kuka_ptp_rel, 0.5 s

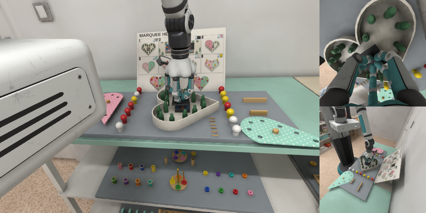R joints 3 50 102 0 29 69, 584 -27 876, 0 -1 -100, 32 -95 1, 7, tips 0 -12 146, 17 -5 145, 7 9 145, -6 9 144, -20 -7 145. Torso joints 799. Base. Camera 58 -228 1179, 75 42 -52, 45 -89 -8

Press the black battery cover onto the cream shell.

PTP_REL {A1 0.56, A2 4.46, A3 -2.47, A4 -0.07, A5 -1.91, A6 -0.48}
GRIP(23.1)
SET_index({index_x 1.2, index_y 1.9, index_z -0.8})
SET_middle({middle_x -4.9, middle_y 0.8, middle_z -3.0})
SET_ring({ring_x 4.8, ring_y 0.8, ring_z -3.0})
SET_little({little_x -1.3, little_y 3.7, little_z -0.5})
